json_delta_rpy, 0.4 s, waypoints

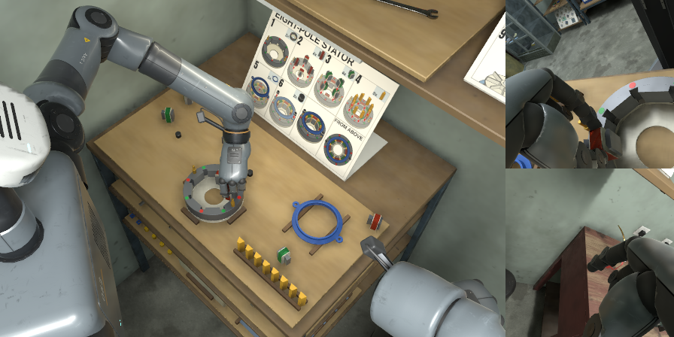R 555 -243 494, 0 0 -100, 100 0 0, 71, tips 17 -13 122, 29 105 124, 6 44 75, -13 40 67. L 406 312 87, 1 -1 -100, 37 93 0, 9, tips 16 -27 123, 25 -61 125, 6 -45 64, -14 -42 57. Base. Camera 240 -393 1200, 17 55 -82, 95 -31 -1

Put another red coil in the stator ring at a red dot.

{"right": {"position": {"x": 0.0, "y": -0.1, "z": -0.3}, "thumb": {"thumb_x": 0.0, "thumb_y": 0.3, "thumb_z": 0.1}, "index": {"index_x": 0.1, "index_y": 1.1, "index_z": 0.0}, "middle": {"middle_x": 0.0, "middle_y": 0.0, "middle_z": -0.1}, "ring": {"ring_x": -0.1, "ring_y": -0.1, "ring_z": 0.2}}, "left": {"position": {"x": 1.0, "y": -0.8, "z": -9.2}, "rotation": {"roll": 0.1, "pitch": 0.2, "yaw": -0.1}, "grip": 0.00, "thumb": {"thumb_x": 4.0, "thumb_y": -18.5, "thumb_z": -5.2}, "index": {"index_x": -1.0, "index_y": 18.2, "index_z": -7.1}, "middle": {"middle_x": 0.0, "middle_y": -0.1, "middle_z": 0.0}, "ring": {"ring_x": 0.1, "ring_y": 0.1, "ring_z": 0.2}}}
